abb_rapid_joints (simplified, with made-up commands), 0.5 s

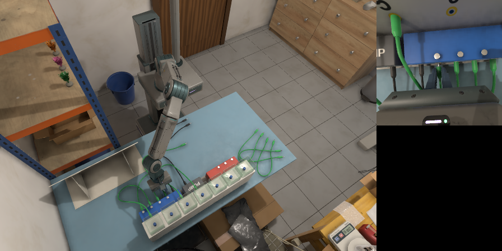R joints 15 62 -34 76 66 45 -77, 663 -346 44, 40 1 -92, 1 -100 0, 11. Torso joints 509. Base. Camera 1020 -444 1266, -45 29 -84, 52 85 2
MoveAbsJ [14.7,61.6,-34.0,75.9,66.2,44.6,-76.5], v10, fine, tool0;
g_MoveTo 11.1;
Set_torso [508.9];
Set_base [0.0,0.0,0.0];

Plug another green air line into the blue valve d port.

MoveAbsJ [14.6,63.3,-34.3,72.1,65.4,45.4,-73.5], v40, fine, tool0;
g_MoveTo 0.0;
